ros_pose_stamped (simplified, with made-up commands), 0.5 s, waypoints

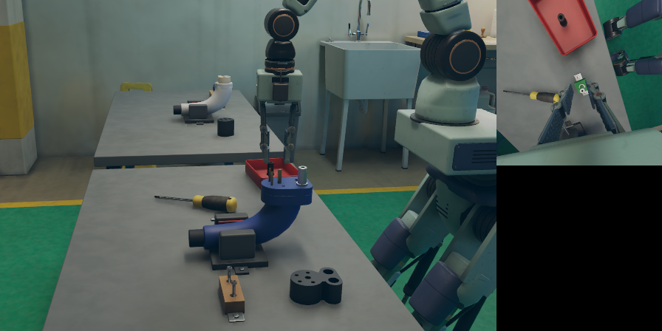R 413 -13 119, 0 -1 -100, -99 13 0, 32. Base. Camera 662 1175 476, -15 -94 -30, -99 15 2
pose: {position: {x: 0.4131, y: -0.0130, z: 0.1193}, orientation: {x: 0.661, y: -0.750, z: 0.004, w: 0.003}}
gripper: {position: 0.0319}
base: {forward: 0.0000, left: 0.0000, turn_left: 0.000}

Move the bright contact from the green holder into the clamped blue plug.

pose: {position: {x: 0.4177, y: 0.0225, z: 0.1008}, orientation: {x: 0.711, y: -0.703, z: 0.001, w: 0.000}}
base: {forward: 0.0005, left: 0.0000, turn_left: 0.000}
